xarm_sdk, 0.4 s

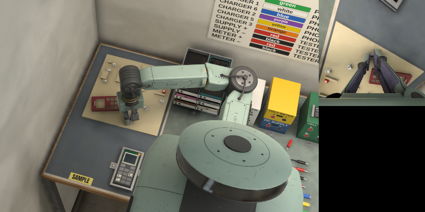R 473 331 26, 0 0 -100, -49 87 0, 9. Base. Camera -330 93 1525, 50 9 -86, 26 -97 5
arm.set_servo_cartesian([472.9, 330.9, 26.4, 180.0, -0.1, -150.7])
arm.set_gripper_position(66)
base.move(0.0, 0.0, 0.0)

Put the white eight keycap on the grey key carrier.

arm.set_servo_cartesian([454.7, 327.6, 55.9, 179.9, -0.1, -158.5])
arm.set_gripper_position(59)
base.move(0.1, 0.0, 0.0)
